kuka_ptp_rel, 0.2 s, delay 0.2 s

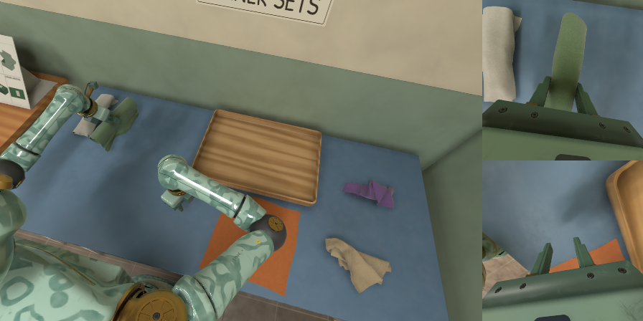R joints 71 35 -73 120 114 -126 54, 403 -124 103, 0 0 -100, 94 -34 0, 41. L joints 57 29 -31 76 70 -100 40, 665 288 101, 43 -8 -90, -17 -99 1, 46. Torso joints 287. Base. Camera 136 -342 874, 53 8 -85, 24 -97 5

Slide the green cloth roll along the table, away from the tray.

R: PTP_REL {A1 0.06, A2 -0.03, A3 -0.06, A4 0.09, A5 0.03, A6 -0.02, A7 0.15}
L: PTP_REL {A1 2.84, A2 -3.17, A3 -1.02, A4 -8.38, A5 -4.39, A6 5.31, A7 -1.38}
L: GRIP(41.0)
